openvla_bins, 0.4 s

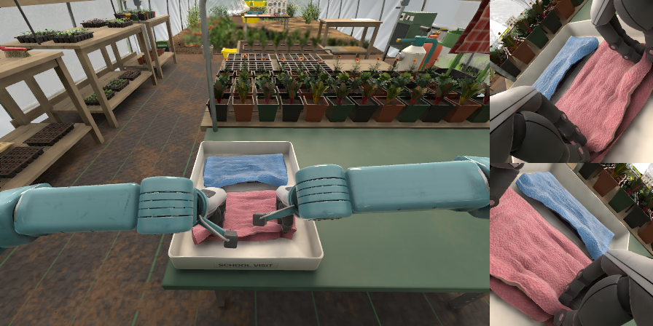R 91 142 484, 1 82 57, -1 -57 82, 6, tips 15 36 124, 21 57 125, 4 58 125. L -64 142 472, 0 77 64, -21 62 -75, 0, tips 15 -36 126, 22 -51 126, 2 -51 125. Base. Head 0 40. Camera 451, 0 -77 -64

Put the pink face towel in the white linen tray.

128 129 126 128 128 131 39 129 124 128 128 134 128 128 132 128 127 129 126 130 127 129 0 125 158 140 130 102 138 128 112 132 128 128 128 128 128
